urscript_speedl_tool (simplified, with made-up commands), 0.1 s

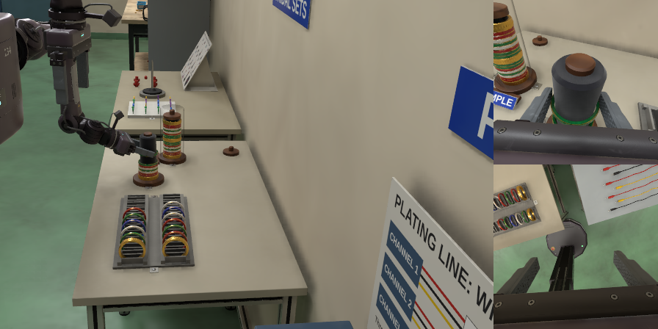R -324 310 1074, 0 100 0, -6 0 -100, 110. L -311 746 1863, 84 41 36, 39 0 -92, 68. Base. Camera 858, 2 39 92, 100 -5 0

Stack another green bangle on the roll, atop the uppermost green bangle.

right: speedl(in_tool([0.000, 0.000, 0.000, 0.00, 0.00, 0.00]), a=5)
right: rq_move(0)
left: speedl(in_tool([-0.073, 0.000, 0.033, 0.04, -0.02, 0.02]), a=5)
left: rq_move(116)
set_base([0.000, 0.000, 0.00])
